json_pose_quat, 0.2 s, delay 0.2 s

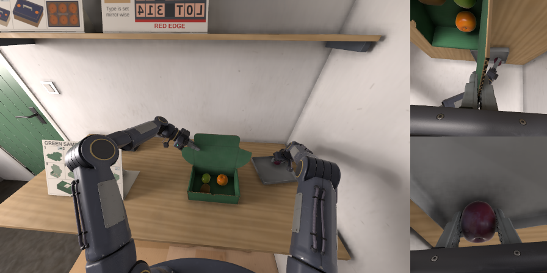R 718 -403 878, 46 1 -89, -2 100 0, 46. L 581 104 1071, 0 -82 -58, 100 0 0, 3. Base. Camera 54 15 1557, 79 8 -61, 10 -100 0
{"right": {"position": [0.718, -0.403, 0.878], "rotation": [0.234, -0.009, 0.972, 0.001], "gripper": 0.046}, "left": {"position": [0.581, 0.104, 1.071], "rotation": [0.327, 0.626, 0.629, -0.325], "gripper": 0.003}, "base": [0.000, 0.000, 0.000]}

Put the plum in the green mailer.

{"right": {"position": [0.697, -0.401, 0.942], "rotation": [0.232, -0.011, 0.973, 0.000], "gripper": 0.043}, "left": {"rotation": [0.326, 0.627, 0.628, -0.326], "gripper": 0.004}, "base": [0.000, 0.000, 0.001]}
